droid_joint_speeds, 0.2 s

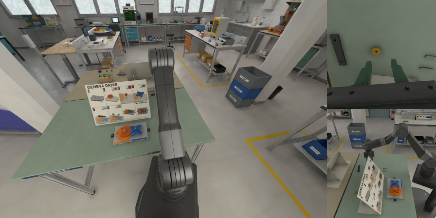R joints -20 55 56 7 71 -107, 669 183 97, -6 9 -99, -82 -57 0, 42. Torso joints 480. Base. Camera -87 16 675, 70 13 -70, 19 -98 0

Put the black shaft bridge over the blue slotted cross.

[0.00, 0.59, -1.20, 0.13, 0.64, 0.16, 0.62, 0.000, 0.000, 0.000, 0.00]
